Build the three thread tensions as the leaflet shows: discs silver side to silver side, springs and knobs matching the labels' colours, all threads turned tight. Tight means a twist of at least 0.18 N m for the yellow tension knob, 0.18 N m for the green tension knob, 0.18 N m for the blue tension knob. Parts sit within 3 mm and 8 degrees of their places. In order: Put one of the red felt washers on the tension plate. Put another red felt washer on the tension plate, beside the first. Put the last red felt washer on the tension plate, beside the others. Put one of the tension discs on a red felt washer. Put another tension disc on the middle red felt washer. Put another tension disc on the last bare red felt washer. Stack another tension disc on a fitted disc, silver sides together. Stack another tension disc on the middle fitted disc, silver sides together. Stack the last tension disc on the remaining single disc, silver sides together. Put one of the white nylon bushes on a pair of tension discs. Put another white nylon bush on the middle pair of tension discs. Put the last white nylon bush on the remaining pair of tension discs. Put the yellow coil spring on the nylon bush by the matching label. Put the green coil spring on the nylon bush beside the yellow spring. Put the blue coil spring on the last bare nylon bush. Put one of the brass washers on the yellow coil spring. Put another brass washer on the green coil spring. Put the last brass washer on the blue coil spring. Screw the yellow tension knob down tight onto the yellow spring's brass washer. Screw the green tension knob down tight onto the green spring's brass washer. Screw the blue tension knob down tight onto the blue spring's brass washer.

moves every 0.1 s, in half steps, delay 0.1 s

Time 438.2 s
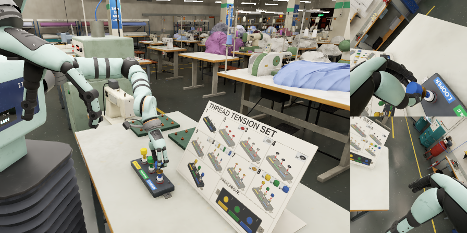C522 R460529323500600500599500484081t513490603i518589604m503590605e378510288 L484611419501600498445502583019t513479604i521448606m505446605e450545507

hold
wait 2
L499498503
hold
L499498503
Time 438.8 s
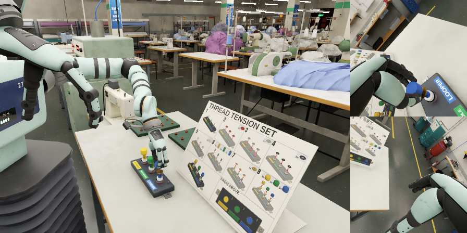C522 R460529323500600500599500484081t513490603i518589604m503590605e378510288 L485611419501600498444502583019t513479604i521448606m505446605e450545507

hold
hold
L497502499498500494500
L494506499497500492500
L496506501497500495500
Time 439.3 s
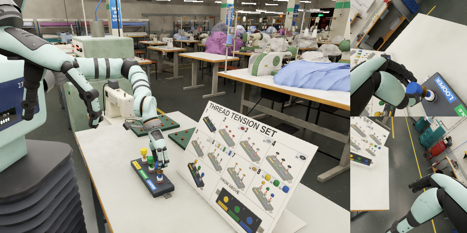C522 R461529323500600500599500484081t513490603i518589604m503590605e378510288 L485612419504600497445504583019t513479604i521448606m505446605e450547508

L498506501
L498504501
hold
hold
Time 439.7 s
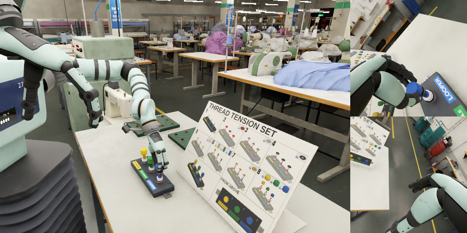C522 R461529323500600500599500484081t513490603i518589604m503590605e378510288 L485613419505600496445506583019t513479604i521448606m505446605e449548508

hold
L497498502
L497498502501500497500
hold
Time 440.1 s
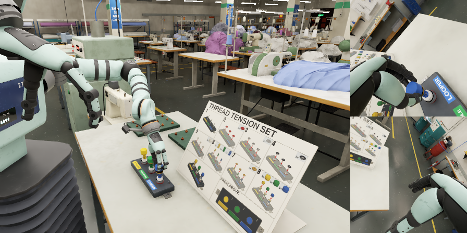C522 R461529323500600500599500484081t513490603i518589604m503590605e378510288 L485613419506600496445506583019t513478604i521448606m505446605e449548508

L498500501500504500500t500489497i498506498m501505499
L497500502501520502500
L497500502501538502500
L498498504500554500500
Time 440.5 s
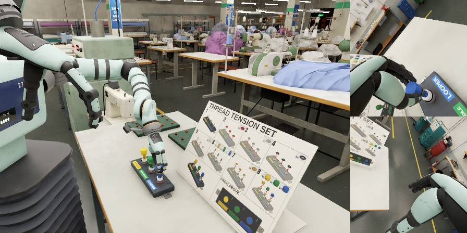C522 R461529323500600500599500484081t513490603i518589604m503590605e378510288 L484614419505600496458505591019t512477604i520447605m506445606e450546507

L499496506499566498500e503510493
L499496506500574500500
L498494504500584500500
L499494503498590501500t500491498m499507497
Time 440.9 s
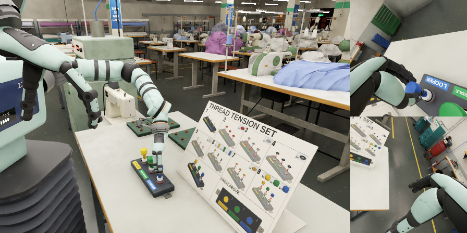C522 R460529323500600500599500484081t513490603i518589604m503590605e378511288 L484614420503600495512505599019t513477604i520447605m506444606e451551504

L499494503498590501500
L499494503498590501500
L498494501500590500500e519520404
L498494501500590500500e513522394
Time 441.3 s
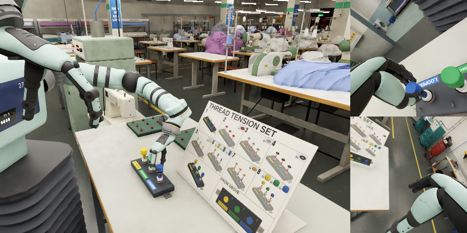C522 R461529323500600500599500484081t513490603i518589604m503590605e378511288 L484614420497600493572507569018t513477604i520448605m505445606e455558488

L498494501500592500500e507518386
L498494501502570499500
L498494501502534499500
hold
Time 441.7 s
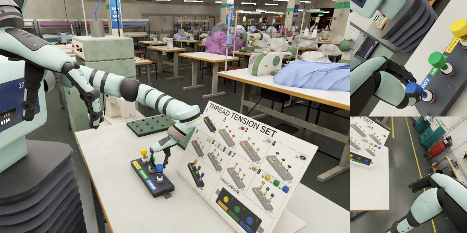C522 R461529322500600500599500484081t513490603i518589604m503590605e378511288 L485614420494600495596507527018t513478604i520448605m505445605e456560472

Lt498490497
hold
L497496499503498498500t499495499i500503499m500503499
L501496497507494495500t501500500i500501500m500501500
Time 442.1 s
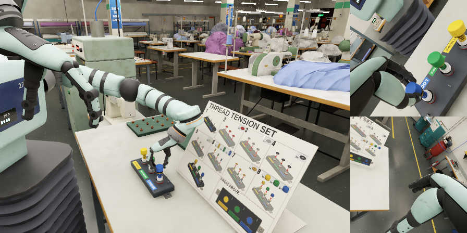C522 R461529323500600500599500484081t513490603i518589604m503590605e378511288 L485614420495600496596506527018t513478604i520448605m505445605e456559471

L501496497507470495500t500501500i500499500m500499500
L500496500505430497500t500502500i499499500m500499500
L499496503502404499500t499502500i499498500m500498500
L501498504499396498500t500503500m500497500
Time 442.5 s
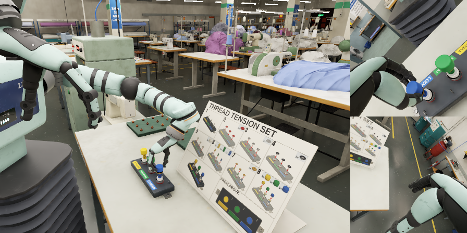C522 R460529322500600500599500484081t513490603i518589604m503590605e378511288 L485614419498600500574502567024t514480604i520444606m505443606e454561484

L501498504497394499500i499499499
L498496504497394499500t500501500
L498496504497392499500t500499500i500500499
L498498501497392499500
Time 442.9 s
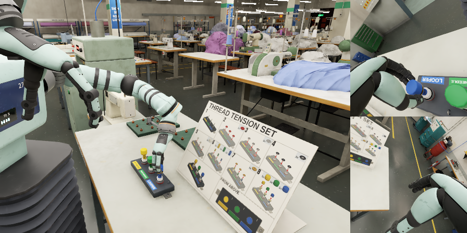C522 R460529323500600500599500484081t513490603i518589604m503590605e378511288 L485614420500600499503501600028t514482604i519442605m505441606e449561504

L497498502497396499500
L496496501497400499500i500502500
L496496501499398498500
L498496501499396498500
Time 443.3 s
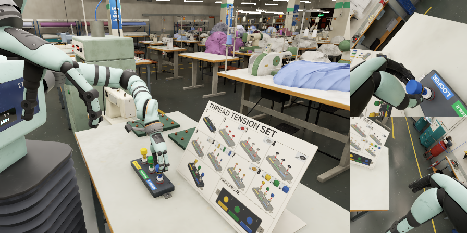C522 R460529323500600500599500484081t513490603i518589604m503590605e378511288 L485614420500600499432501573027t514481604i520442605m505441606e447559508

L500496500498394497500
L498496501501394497500i499502500
L498496501502394499500
L498496501502394499500
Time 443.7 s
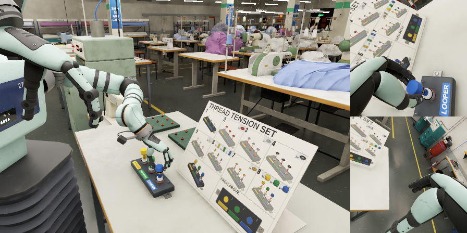C522 R461529323500600500599500484081t513490603i518589604m503590605e378511288 L485614420501600499400501502026t514481604i519443605m505441606e450567495

L497496499503414498500i500501500
L497496499503458498500i501500500
L498496501503488498500
hold
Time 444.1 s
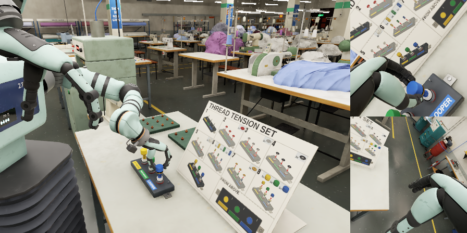C522 R461529322500600500599500484081t513490603i518589604m503590605e378511288 L485614420503600501407503463026t514481604i520444606m505441606e452569485

hold
L497498502500504500500t499495500i500502500m500505499
L497498499500510500500
L497498499500522500500t499499500i500501500m500501500
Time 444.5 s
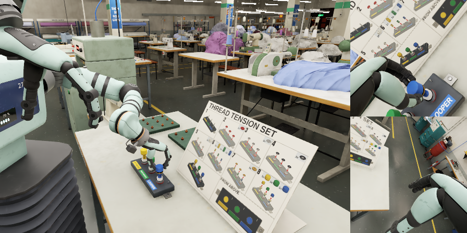C522 R460529323500600500599500484081t513490603i518589604m503590605e378511288 L485614419503600501406503466022t513479605i520444606m505444605e452569486

L497498502500536500500t501490497i499506498m500504498
L498498504498564501500t502480493i499511496m500509496
L498498504498594501500t502475491i498513495m500512495
L498496504500608500500t502472489i498515495m500513495
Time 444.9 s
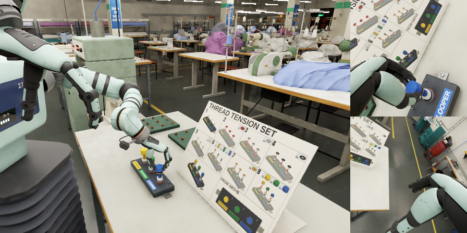C522 R460529323500600500599500484081t513490603i518589604m503590605e378511288 L485614419502600500401502513018t514477604i520446605m505445604e449567497

L499496506500610500500t503470486i498516494m499514493
L499496506498610501500t503470486m499515493
L498496504498608501500t502473489i497515495m499513494
L501496504498606501500t501477490i497513495m500512494
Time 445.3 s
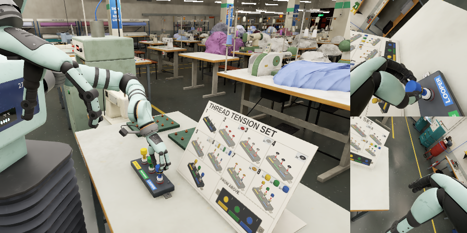C522 R460529323500600500599500484081t513490603i518589604m503590605e378511288 L485614419501600500443501582017t514475604i521446605m505445605e447560508

L502496503498602501500t501481493i497511497m500510496
L502496503497604499500t501484495i498509497m500507497
L501496502497608499500t500486495
L501496502498608501500t499487496i499509497
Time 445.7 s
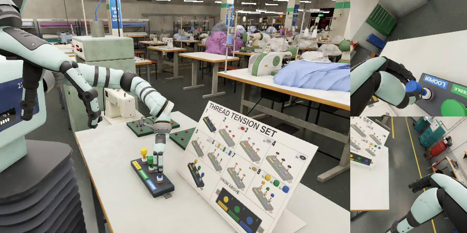C522 R460529323500600500599500484081t513490603i518589604m503590605e378511288 L485614420500600498519501598018t515476604i520445605m505444605e450560501

L500496500499608503500t499486495i499510497
L500496500499610503500t500481493i499513496m500510496
L500494500500604500500t500479493i498513496m500511496
L497494499500568500500t501476491i497516495m500514495
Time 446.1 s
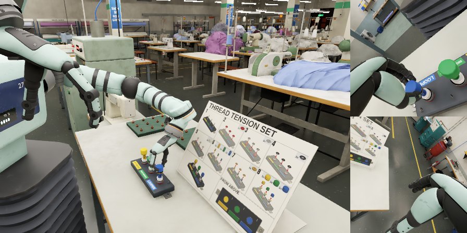C522 R461529323500600500599500484081t513490603i518589604m503590605e378511288 L485614420498600498584503554018t514476603i521446605m505444605e455560480

L497494499502526499500
Lt500478492i498514495m499513495
L498494501500500500500t500480493i499512496m499511495
Lt499482494i499511496m499509496
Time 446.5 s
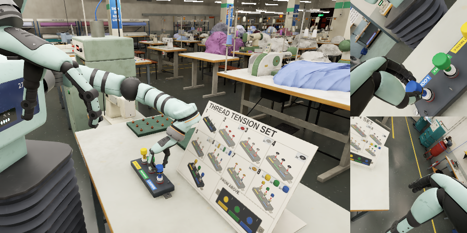C522 R460529323500600500599500484081t513490603i518589604m503590605e378511288 L485614420498600499590503544018t514476604i520446605m505445605e456560476

L498496501t499487496i498508497m500507497
L498496501500496500500t500495499i499503499m500503499
L498496501500488500500t500501500i499500500m500499500
L498496501500456500500t500501500i500499500
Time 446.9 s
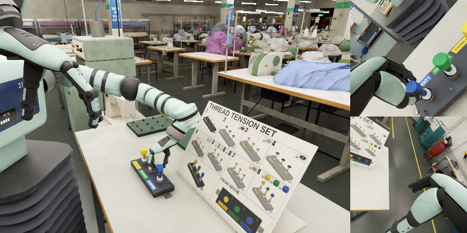C522 R460529323500600500599500484081t513490603i518589604m503590605e378511288 L485614420498600499588503548020t514478604i521445605m506444605e455560477

L498496501500422500500t500501500i500498500m500499500e489504580
L498496504500404500500t500502500i500498500m500498500
L498496504498400501500t500502500i500498500m500497500
L497496502497400499500
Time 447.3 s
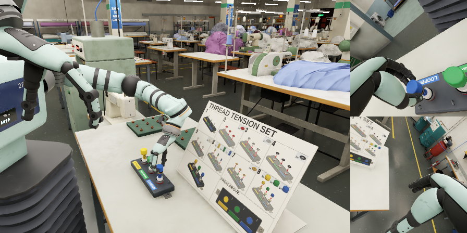C522 R460529323500600500599500484081t513490603i518589604m503590605e378511288 L485614420499600499540501592025t514480604i521442606m505442605e452561496

L497498502499400498500
L497498502498402501500i499499500
L496496501497404499500
L494498499497404499500
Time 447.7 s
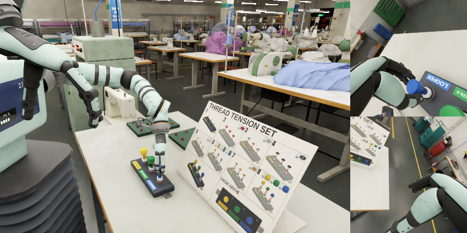C522 R460529323500600500599500484081t513490603i518589604m503590605e378511288 L485614420501600499467501594027t514481604i520441606m505440605e448555507

L494496499497402499500t499500500
L497496499499400498500
L499496498499398498500
L500496500499398498500
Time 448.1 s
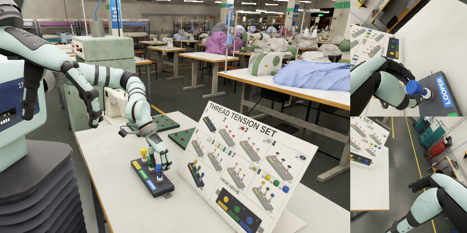C522 R460529323500600500599500484081t513490603i518589604m503590605e378511288 L485614420501600499412501547027t513481604i520441606m505440605e449560504

L500496500501400497500
L497496499503400498500
L497496499503402498500
L497496499503434498500
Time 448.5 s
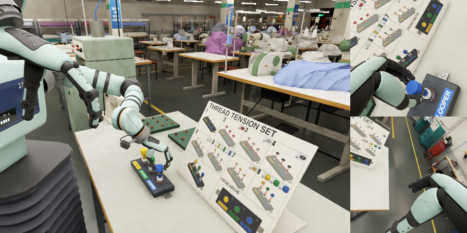C522 R461529323500600500599500484081t513490603i518589604m503590605e378511288 L485614420502600500403502474027t513481604i520441606m505440605e452566488

L497496499503474498500
L498496504502494499500
L498498504
Lt500499500i500502500m500502500
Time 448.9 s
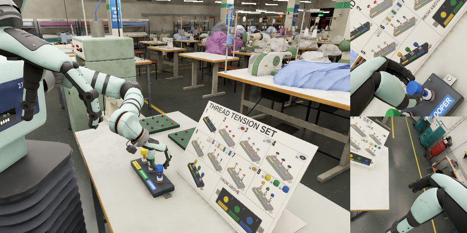C522 R460529323500600500599500484081t513490603i518589604m503590605e378511288 L485614419503600501407503463027t513481604i520441606m505440605e453566485

L498498501500504500500t500496500i500505500m500505500
L498496501500508500500m500505500
L499496503500518500500t500496500m500504500
L498496504500532500500t501491498i500506498m500505498
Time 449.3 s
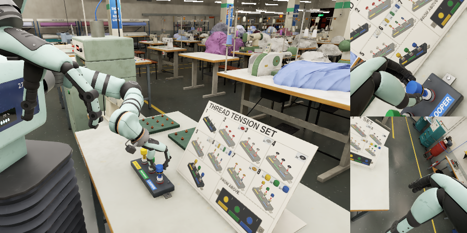C522 R461529322500600500599500484081t513490603i518589604m503590605e378511288 L485614419502600501405503470022t513479605i520444606m505444606e452566486

L498498504500560500500t502477492i499512496m499511495e491492550
L498498504498588501500t503469486i498516494m499515493
L498496504498604501500t502471488i498515495m499513494
L498496504499610498500t502473489
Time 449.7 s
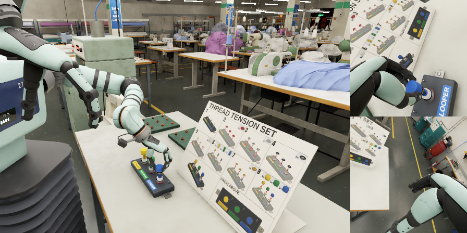C522 R460529323500600500599500484081t513490603i518589604m503590605e378511288 L485614419502600500404502529018t513476604i521446605m504446605e449563500

L498496504500608500500t502476490i497514495m500512495
L499496503498604501500t501479493i497512496m501511496
L499496503498600501500t500484495i497510497m501509497
L501496504498596501500t500486496i498509498m501508497
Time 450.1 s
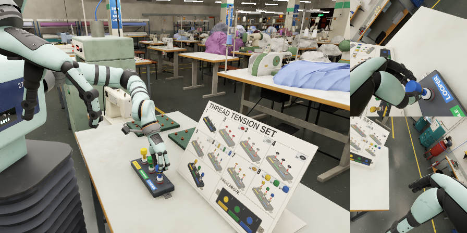C522 R461529323500600500599500484081t513490603i518589604m503590605e378511288 L485614420501600499454501589018t513476604i521446605m504445605e448555508

L502496503498596501500t500489497i498507498m501506498
L502496503498602501500t500491498i498507498
L501496502498608501500t499492498i498507498m501505498
L500496500498608501500t499491498i498508498
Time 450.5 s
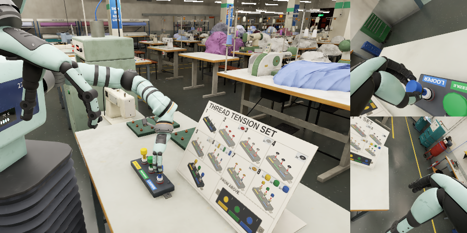C522 R460529323500600500599500484081t513490603i518589604m503590605e378511288 L485614420500600498529502596019t514477604i521445606m505445605e451559499

L498496501499608503500t499489497m500506498
L498496501501608502500t499488496i498509497
L498496501500588500500m500507497
L498496501502546499500
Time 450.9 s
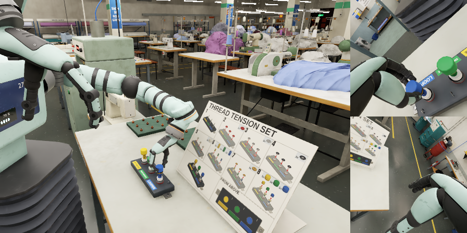C522 R461529322500600500599500484081t513490603i518589604m503590605e378511288 L485614420497600498587503550019t513476604i521445605m505445605e456559478

L498494501502514499500t500486496i498510497m500508497
Lt500482494i498512496m500510496
Lt501480493i498513496
L498494501500498500500t500489497i498507498m500506498
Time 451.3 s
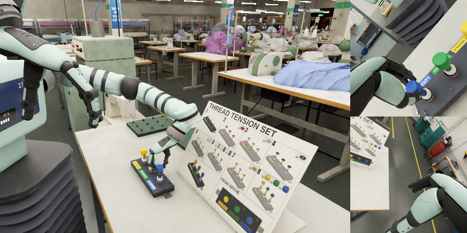C522 R460529323500600500599500484081t513490603i518589604m503590605e378511288 L485614420498600499590503544018t513476604i521445605m505445605e456559476

L497494502500494500500t500499500i499500500m500501500
L497496502502474499500t500501500i499499500m500499500
L498496501502438499500t500502500i500498500m500498500
L498496504500412500500t500502500i500498500m500498500
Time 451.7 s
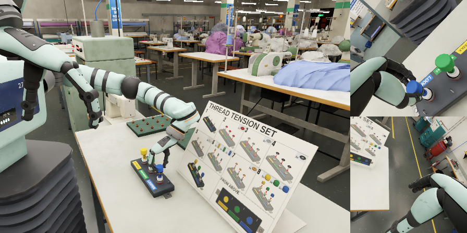C522 R461529322500600500599500484081t513490603i518589604m503590605e378511288 L485614419498600499577502564023t513479604i521443606m505444605e455560483

L496496505498402501500i500498500m500497500
L496498505497400499500t501501500i500498500
L497498502497400499500
L498498501497400499500e484470557
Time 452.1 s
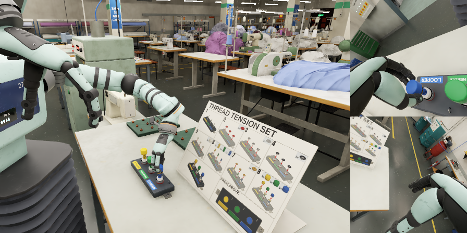C522 R460529323500600500599500484081t513490603i518589604m503590605e378511288 L485614420500600499513501599026t514480604i521441606m505441605e450560502

L498498501499402498500t499500500i500499500
L496498501498406501500t499501500
L494498499498406501500
L494496499499406498500
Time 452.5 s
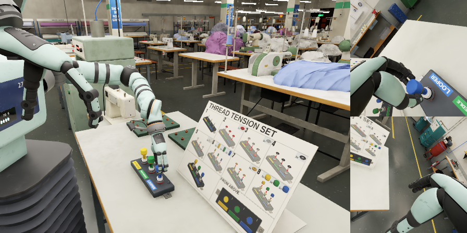C522 R460529323500600500599500484081t513490603i518589604m503590605e378510288 L485615420500600499444501583027t513481604i521440606m505441605e448554508

L497496499498402497500i499500500
L500496500499400498500
L500496500501400497500
L498498501503398498500
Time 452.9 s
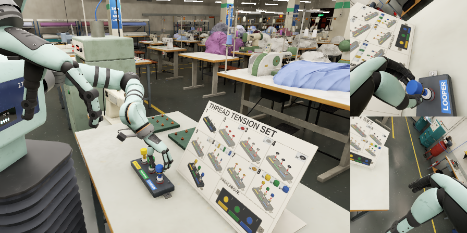C522 R460529323500600500599500484081t513490603i518589604m503590605e378510288 L485614420501600499403502522028t513481604i520440606m505441605e450561500

L497498499502398499500
L497496499503414498500
L497496499503452498500
hold
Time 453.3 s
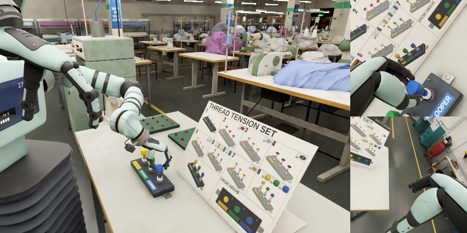C522 R461529322500600500599500484081t513490603i518589604m503590605e378510288 L485614419503600500407502464028t513481604i520440606m505441605e453565485

hold
hold
hold
L498498501500502500500t500497500i500505500m500504500
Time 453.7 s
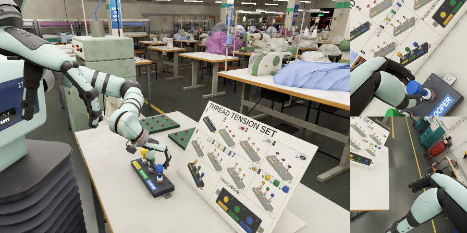C522 R460529323500600500599500484081t513490603i518589604m503590605e378510288 L485614419503600501407503464028t513481604i520440606m505441605e453565485

L498498501500508500500t500495500i500506500m500505500
L499498503500520500500
L498496504500536500500t499500500i500502499m500501499
L497496502500566500500t501486496i499507498m500507497
